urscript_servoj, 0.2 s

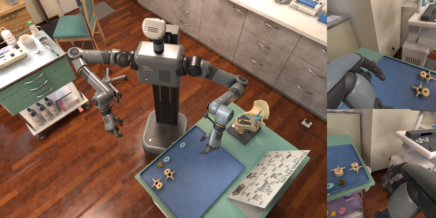R joints 44 96 -51 141 71 -38 69, 484 -146 225, -12 44 -89, 99 15 -6, 28, tips 17 16 108, 27 77 109, 6 43 74, -13 40 67. L joints -2 72 15 126 75 -71 56, 522 335 273, 3 -47 -88, -97 -24 10, 35, tips 17 -11 123, 27 -81 125, 6 -44 75, -13 -40 66. Torso joints 663. Base. Camera 1070 269 1389, -55 -14 -82, -20 98 -3
servoj([0.7721, 1.6748, -0.8940, 2.4571, 1.2457, -0.6656, 1.2120]) # right
rq_move(181) # right
set_thumb([0.017, 0.016, 0.108]) # right
set_index([0.027, 0.077, 0.109]) # right
set_middle([0.006, 0.043, 0.074]) # right
set_ring([-0.013, 0.040, 0.067]) # right
servoj([-0.0365, 1.2631, 0.2620, 2.1950, 1.3176, -1.2395, 0.9721]) # left
rq_move(163) # left
set_thumb([0.017, -0.011, 0.123]) # left
set_index([0.027, -0.081, 0.125]) # left
set_middle([0.006, -0.044, 0.075]) # left
set_ring([-0.013, -0.040, 0.066]) # left
set_torso([0.663])
set_base([0.000, 0.000, 0.0000])

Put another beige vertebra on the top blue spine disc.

servoj([0.7721, 1.6752, -0.8938, 2.4570, 1.2475, -0.6645, 1.2109]) # right
rq_move(182) # right
set_thumb([0.017, 0.016, 0.107]) # right
servoj([0.1281, 1.2553, 0.0108, 2.1354, 1.2462, -1.1432, 0.9689]) # left
rq_move(162) # left
set_middle([0.006, -0.044, 0.076]) # left
set_base([0.000, 0.000, 0.0002])
